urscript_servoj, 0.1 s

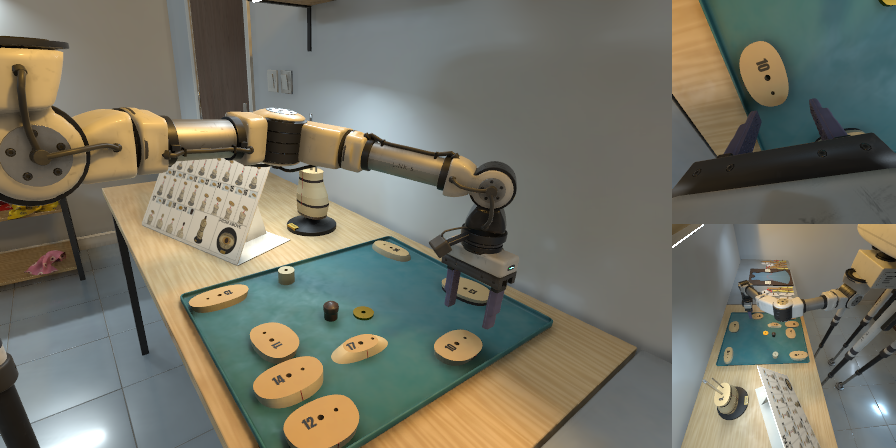R joints -19 86 97 77 -89 -83 -59, 801 -204 61, -3 0 -100, -1 100 0, 69. Torso joints 681. Base. Camera 280 -532 447, 54 76 -37, 82 -57 2
servoj([-0.3276, 1.5078, 1.6934, 1.3437, -1.5607, -1.4513, -1.0290])
rq_move(96)
set_torso([0.681])
set_base([0.000, 0.000, 0.0000])

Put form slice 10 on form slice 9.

servoj([-0.3027, 1.5020, 1.6954, 1.3478, -1.5331, -1.4372, -1.1140])
